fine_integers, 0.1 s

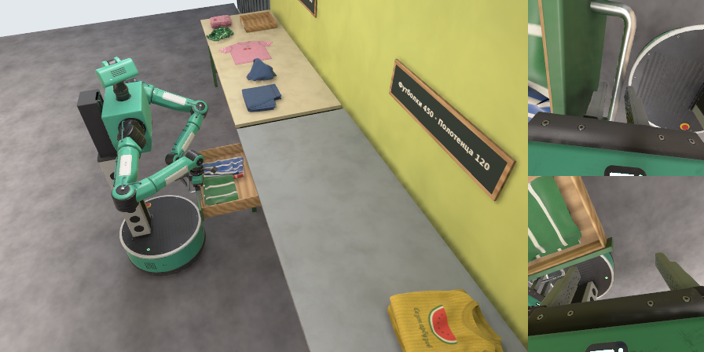R 358 -455 939, -2 0 -100, -17 -98 0, 110. L 277 -133 712, 25 -1 -97, -97 0 -25, 26. Base. Camera 435 -1908 2297, 13 73 -68, 97 -23 -6
35833,-45471,93941,31259,-2737,-249,10995,27729,-13339,71216,-20956,20929,-2716,2649,0,0,0

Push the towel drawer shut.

35848,-45461,93939,31259,-2737,-250,11000,27738,-13288,71242,-20957,20932,-2695,2149,1,0,0
